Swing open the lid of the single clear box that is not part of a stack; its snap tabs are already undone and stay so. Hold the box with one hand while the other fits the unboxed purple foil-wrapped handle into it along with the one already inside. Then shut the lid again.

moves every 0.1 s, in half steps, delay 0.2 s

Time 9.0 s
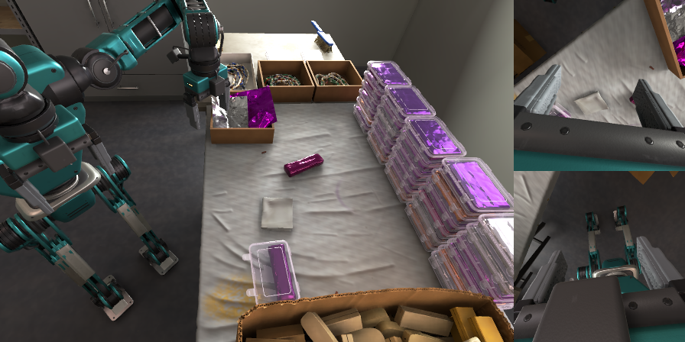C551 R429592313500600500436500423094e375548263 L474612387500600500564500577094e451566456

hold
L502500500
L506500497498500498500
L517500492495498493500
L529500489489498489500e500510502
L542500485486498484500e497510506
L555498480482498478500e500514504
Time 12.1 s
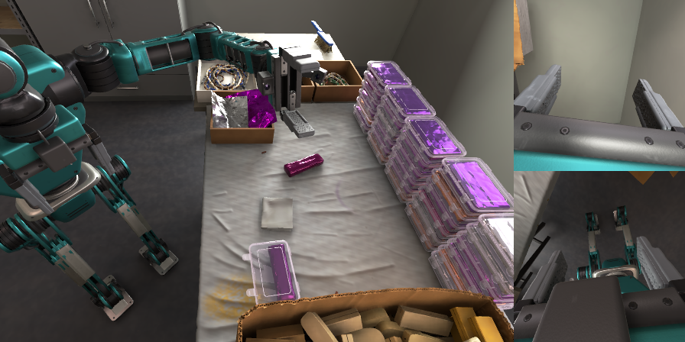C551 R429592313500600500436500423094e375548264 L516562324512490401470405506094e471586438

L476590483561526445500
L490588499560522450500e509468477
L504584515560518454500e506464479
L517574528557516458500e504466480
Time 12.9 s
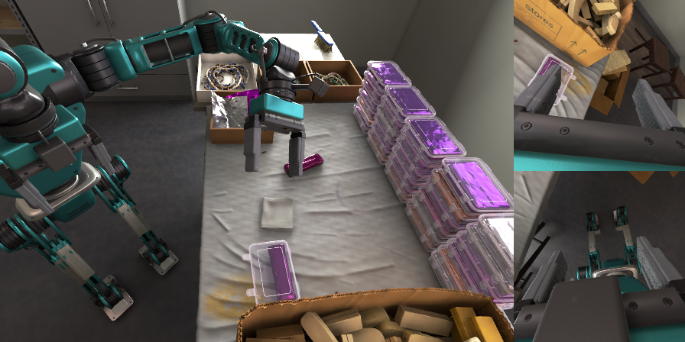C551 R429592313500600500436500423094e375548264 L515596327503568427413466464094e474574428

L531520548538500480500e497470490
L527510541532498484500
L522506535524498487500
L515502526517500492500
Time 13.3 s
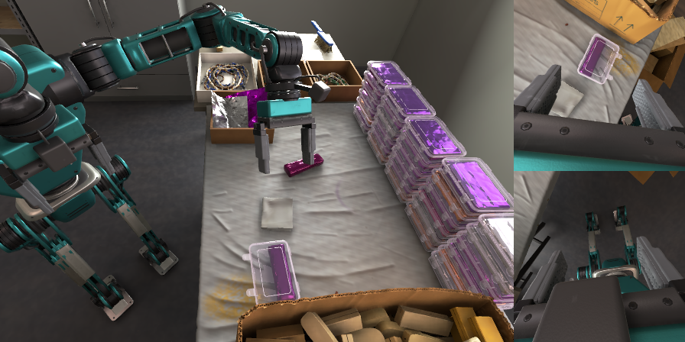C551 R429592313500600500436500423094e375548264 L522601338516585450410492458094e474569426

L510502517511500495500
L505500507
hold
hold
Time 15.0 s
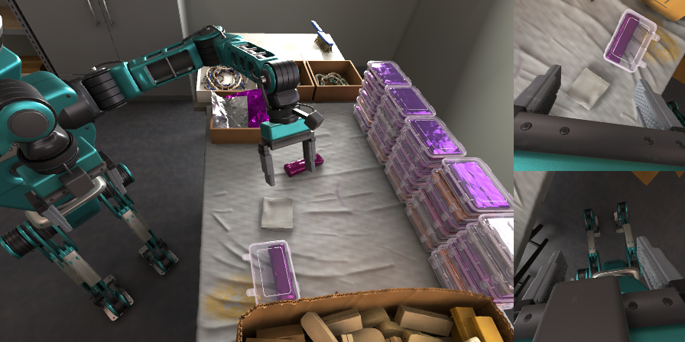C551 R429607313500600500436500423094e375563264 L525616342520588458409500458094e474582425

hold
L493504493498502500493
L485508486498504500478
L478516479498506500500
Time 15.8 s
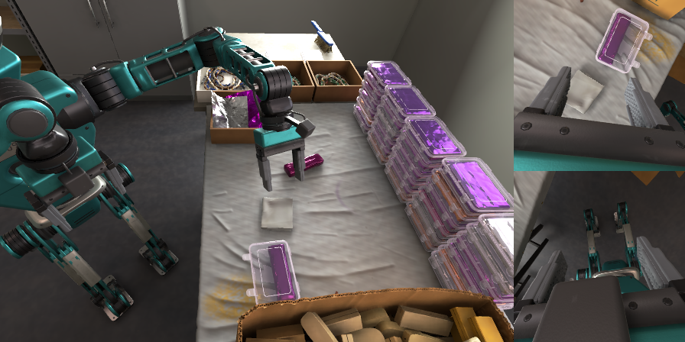C551 R429607313500600500436500423094e375563263 L519621336517587454407499464057e474585425

L475534473494508499478
L477536475496508498500
L475538475496510498479
L475536473496510500500
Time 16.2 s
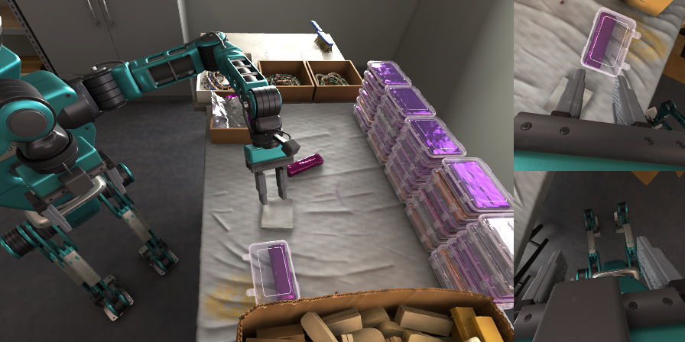C551 R429607313500600500436500423094e375563263 L513629330515585450405499470026e475587424

L475540475494510499483
L473552471494512497500
L471560471492514497500e505514493
L477556475492512497500
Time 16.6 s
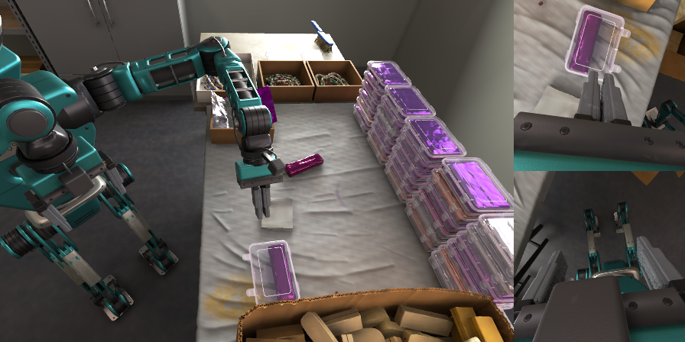C551 R429607313500600500436500423094e375563263 L507639324512583446402500478000e476591423

L484544484494508499500
L493526493498504500500
hold
hold
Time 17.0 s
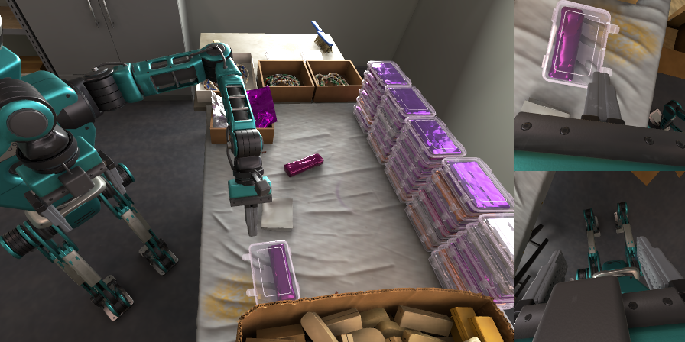C551 R429607313500600500436500423094e375563263 L503648320509581442401500485000e477593422

hold
L494518501500502500500
L483538504
L475560507
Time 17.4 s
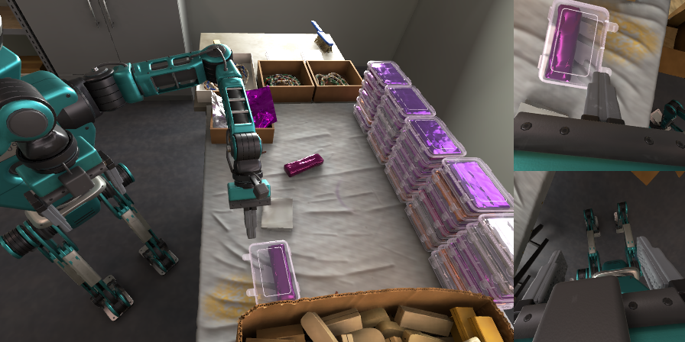C551 R429607313500600500436500423094e375563263 L503650320509581442401500485000e477594422

L475570507
L484566498
L495552487
L504536482500502500500
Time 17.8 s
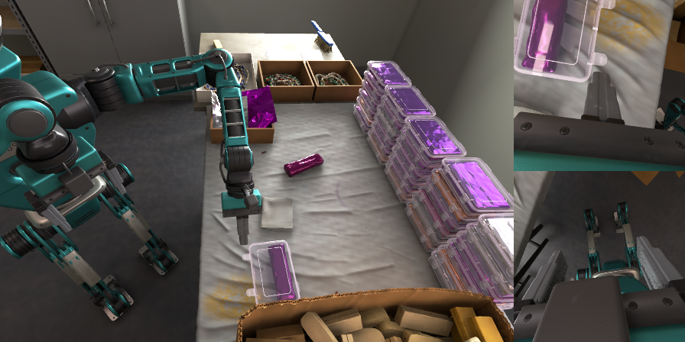C551 R429607313500600500436500423094e375563263 L498663321509581442401500485000e478598422

L508520481
L506506481
L504496482
L505484489
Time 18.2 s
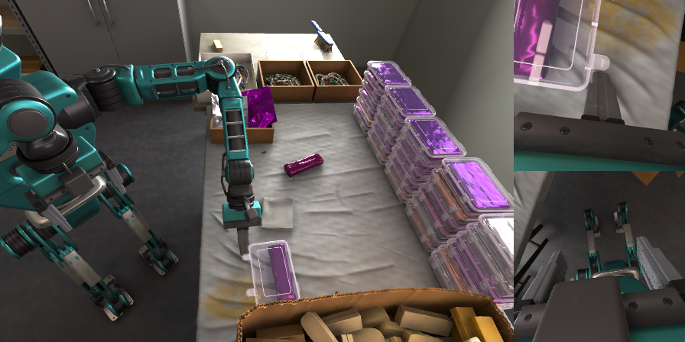C551 R429607313500600500436500423094e375563263 L499669317508581442401500486000e479600417

L505470493e501484494
L504462496e498478502
L506460497
L510458499
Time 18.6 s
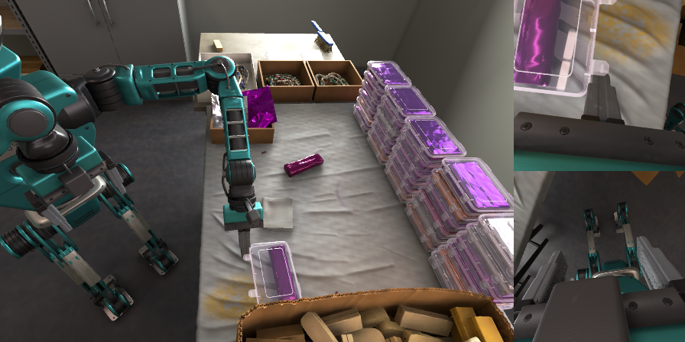C551 R429607313500600500436500423094e375564264 L500663315508581442401500486000e479597415

L516452500
L520454500
L528452499
L534454502
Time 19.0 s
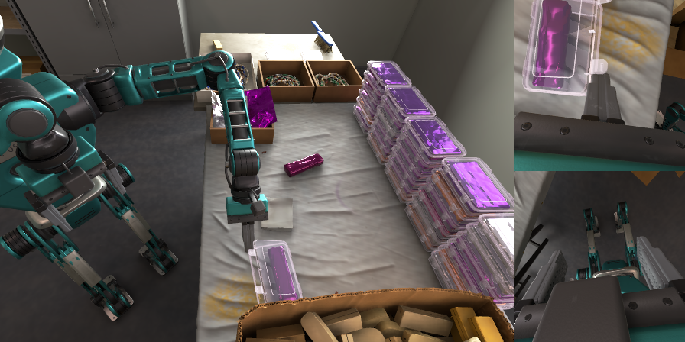C551 R429607313500600500436500423094e375564264 L503653315508581442401500486000e479595416

L542454505
L549458508
L553462508
L560472507
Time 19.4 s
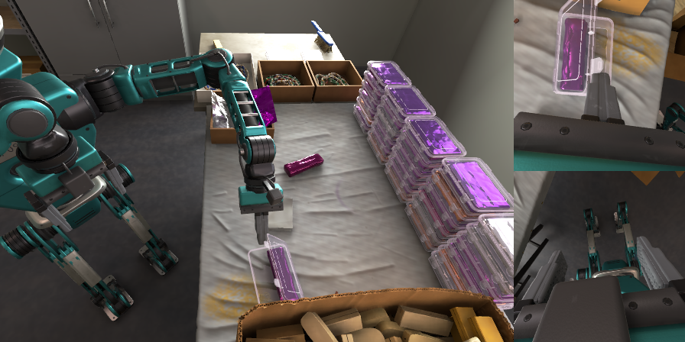C551 R429607313500600500436500423094e375564264 L512643316508581442401500486000e479593415

L564480505
L566488502
L565496497
L563508499
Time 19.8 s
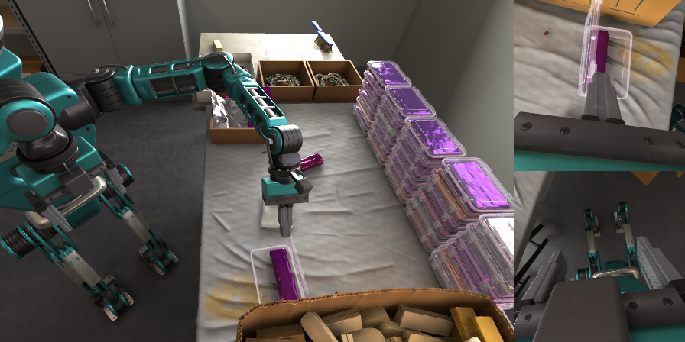C551 R429607313500600500436500423094e375564264 L528638317508581442401500487000e480593409

L562522505
L556538506
L548548505
L538556506
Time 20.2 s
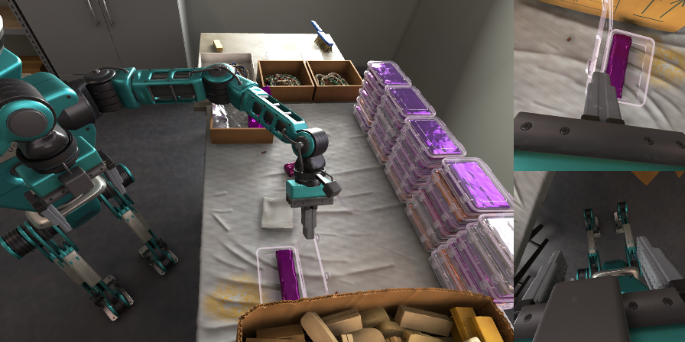C551 R429607313500600500436500423094e375564264 L541644317508581442401500487000e481598399

L528560505
L518562502
L508558501500498500510
L494534497502498500506
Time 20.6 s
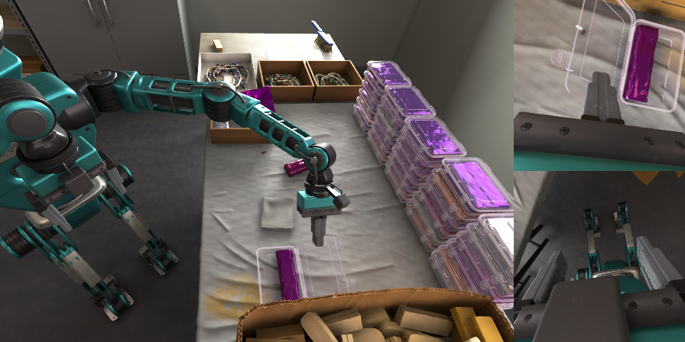C551 R429607313500600500436500423094e375564264 L546656318508581442401500487000e481605391

L479506492506500501511
L448480478514500502500e504460521
L421466467522500502518
L406468463526500503500
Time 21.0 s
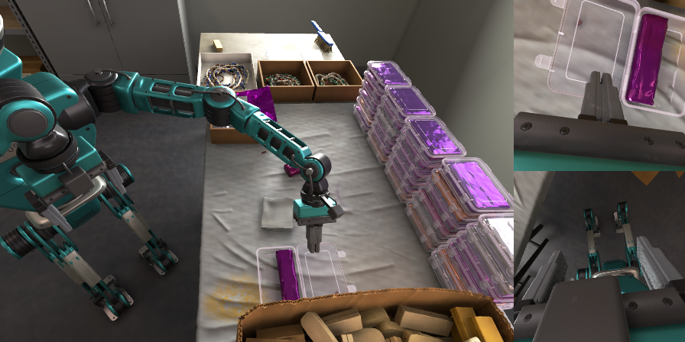C551 R429607313500600500436500423094e375563263 L538657314507585448401500486011e481604393

L403482465528500505514
L400488460528500505500
L402494461528500505505
L421498469522500504500
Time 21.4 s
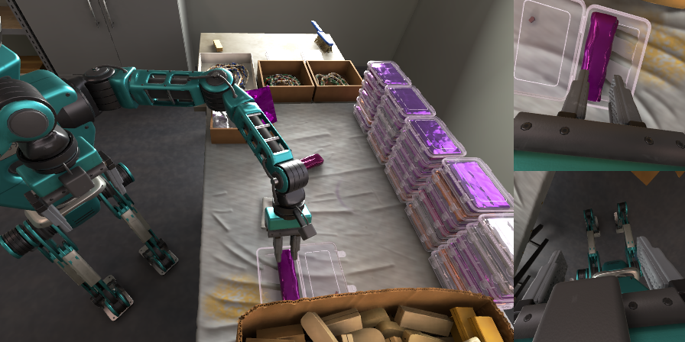C551 R429607313500600500436500423094e375563263 L519653307505593464401500486029e480593391

L444498478516500504500
L469498488e492484481
L490500497502500500500e497492494
L500500500e500500498
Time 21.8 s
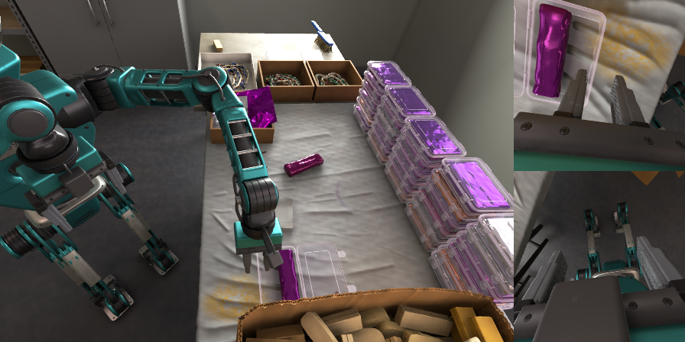C551 R429607313500600500436500423094e375563263 L505653302503597476401500486034e478588384

hold
L502500498
L511504493500506500500
L518512484500510500500
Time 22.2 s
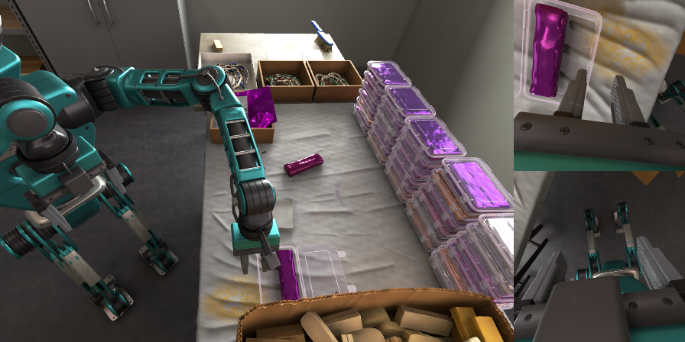C551 R429607313500600500436500423094e375563263 L506653302503597476401500486034e478588383

L516536480500510500500
L510558479
L506560483500502500500
L504550486
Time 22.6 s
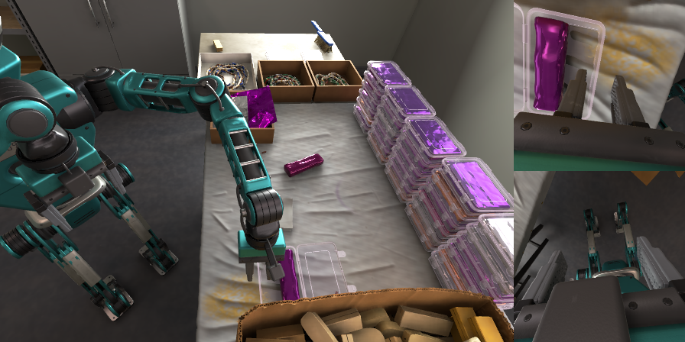C551 R429607313500600500436500423094e375563263 L509660298502597476400500492034e477594377

L501538490
L501526494
L498512496
hold
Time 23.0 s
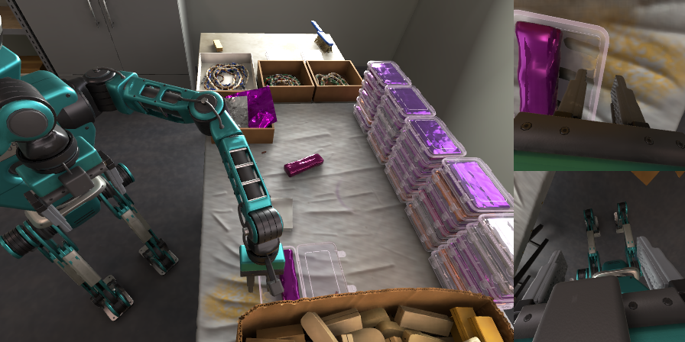C551 R429607313500600500436500423094e375563263 L509669296502597476400500493034e476599373

hold
L502500502500500500494
hold
hold
L500500500500500500494
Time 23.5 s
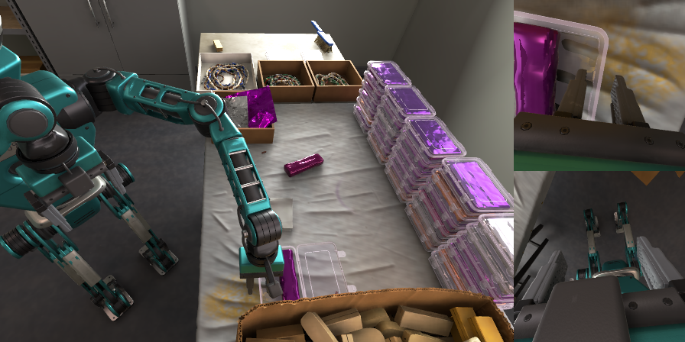C551 R429607313500600500436500423094e375563263 L509670296502597476400500493031e476600373

L500500500500500500494
L500500500500500500494
L500500500500500500494
L500500500500500500494
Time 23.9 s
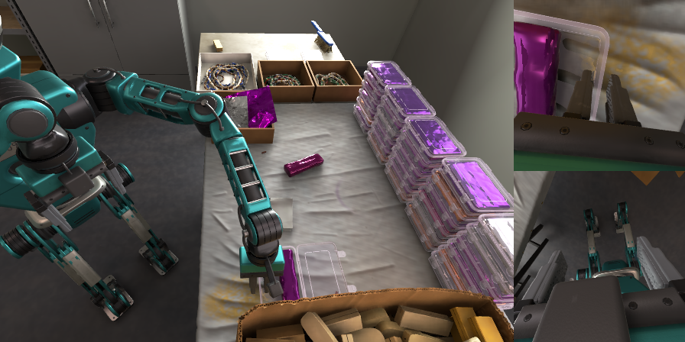C551 R429607313500600500436500423094e375563263 L509670296502597476400500493019e476600373

L500500500500500500494
L500500500500500500496
L498500500500500500497
hold
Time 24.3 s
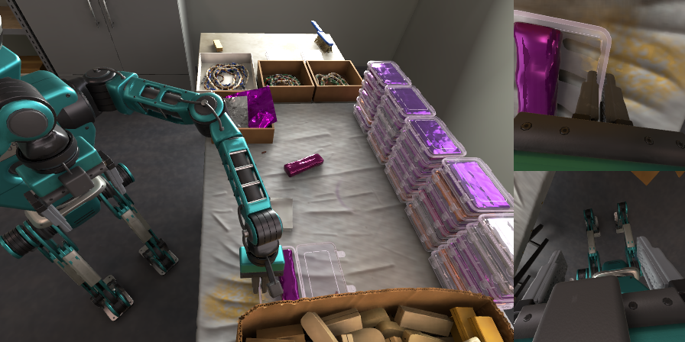C551 R429607313500600500436500423094e375563263 L509670296502597476400500493008e476600374

hold
hold
R506500505504500496500 L500488500500500502497
R513502508509500493497 L500470500
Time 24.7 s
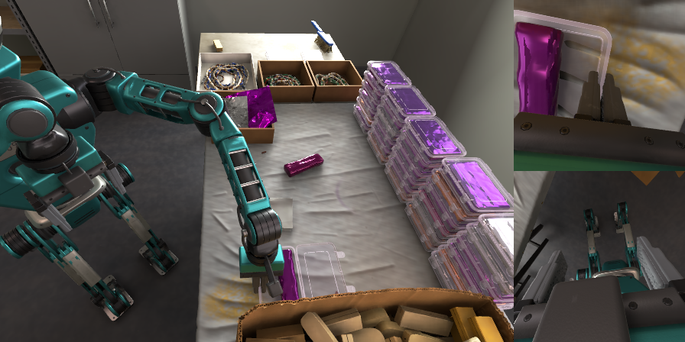C551 R429607313500600500436500423094e375563263 L509669296503597476400501492007e476599374

R521508512513500489500 L500454500500494502500
R524510517515500488495 L500446502502488502500
R526512517516500486500 L499452506504478504500
R526516515518500486500 L501460508505468507500
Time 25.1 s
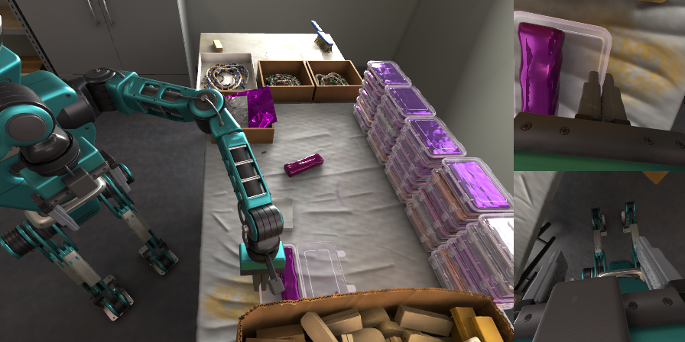C551 R432608315506600507436510424089e376566261 L509662296502597476401499489006e476595375

R526516515518500486500 L500468514507464507500
R526516515518500486496 L500472518507464505500
R524514517518500486500 L499472522506466505500
R524514517518500484500 L501474522506466505500e497472510
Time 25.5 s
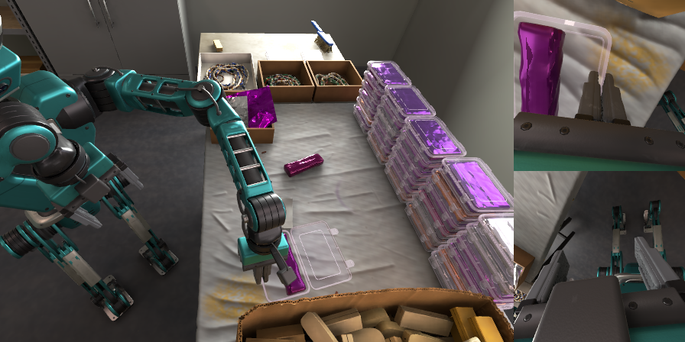C551 R439612319518596522439528426085e376572258 L509653299503598482407496463006e476590375

R526516517518500484500 L501476526506464505500
R524516515518500486496 L499478528506464503500
R524516515518500486500 L499482530508464503500
R524516515518500486500 L499482530508464503500
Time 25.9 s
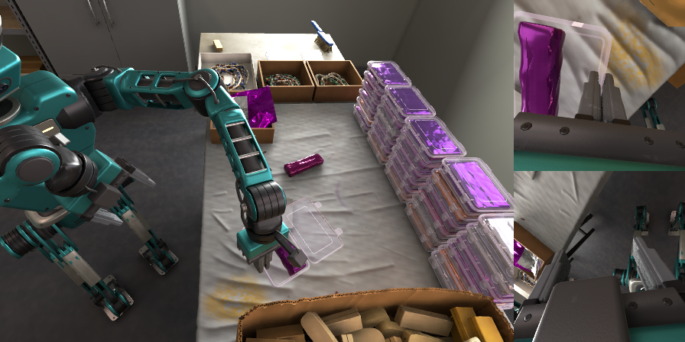C551 R444615322528590533442543431081e375579254 L509649304504599486419495441006e476585378

R524516515518500486500 L500484532506464503500
R524514515518500486496 L500486534506464503500
R522514515518500486500e495526489 L500486534506464501500
R523516513518500486500e497528492 L500488534506464501500
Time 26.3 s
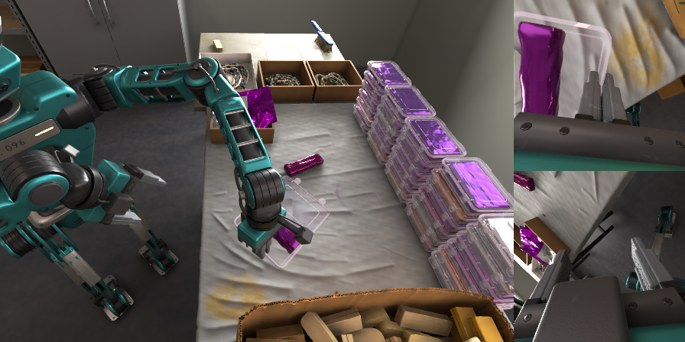C551 R450619325538580546449560438077e375586252 L509644312505600492442496419006e476581382

R522516515518500486500 L498488534506464501500
R522516515518500486496 L498492534506464499500
R523514513518500484500 L500492534506464499500
R523514513518500484500 L500490534506464499500
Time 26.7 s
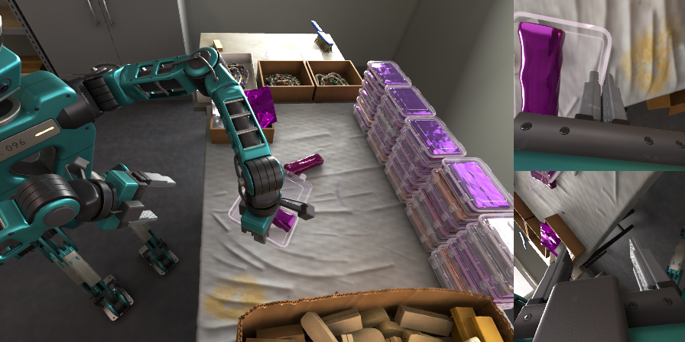C551 R455622329546569556456573447073e375593250 L509642319506600498466500406006e476578387

R523516513518500486500 L500492536504464498500
R523516513518500486496 L498494536504464498500
R523516513518500486500 L500494536506464497500
R521514512518500486500 L500494534506464497500e502500520
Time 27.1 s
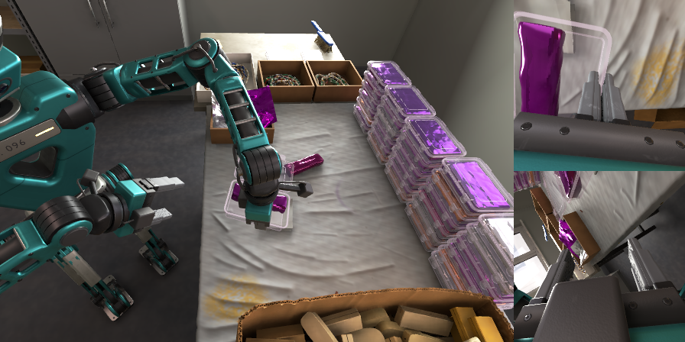C551 R461625331553555564465584458069e375603249 L509641327507600503494503400006e475575392

R521516512518500486500 L498494536504464496500
R521516512518500486497 L500496536504464496500
R519516512518500486500 L500496536506464497500e501504522
R519516510518502486500 L498496536507464495500e503508523
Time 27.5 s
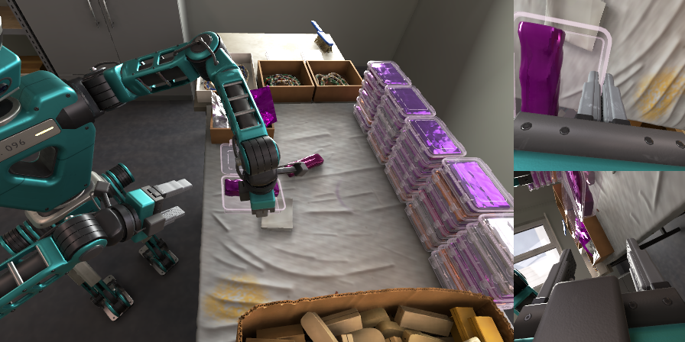C551 R465629334558540571475592470066e375614251 L509640335509599509522507403006e476574397

R519516510518500486500 L500498536505464494500
R519516510518500486500 L498498534505464494500
R517518510518500486500 L498498536505464494500
R515520510518500486500 L500498536505466493500e501510524
